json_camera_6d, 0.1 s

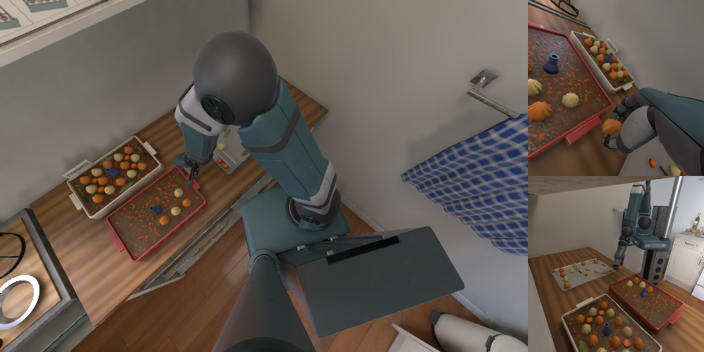R -303 -23 732, -1 37 93, -90 -40 15, 28, tips 15 25 124, 22 69 125, 4 68 125. Base. Camera 790, 0 -36 -93
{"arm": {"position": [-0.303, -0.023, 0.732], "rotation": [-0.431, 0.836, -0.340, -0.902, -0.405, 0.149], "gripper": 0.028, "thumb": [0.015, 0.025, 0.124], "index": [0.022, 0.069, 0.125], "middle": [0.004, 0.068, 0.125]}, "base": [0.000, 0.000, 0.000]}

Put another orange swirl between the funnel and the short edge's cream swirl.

{"arm": {"position": [-0.343, 0.017, 0.717], "rotation": [-0.334, 0.871, -0.361, -0.942, -0.317, 0.107], "gripper": 0.013, "thumb": [0.016, 0.041, 0.120], "index": [0.021, 0.060, 0.122], "middle": [0.005, 0.062, 0.124]}, "base": [0.000, 0.000, 0.001]}
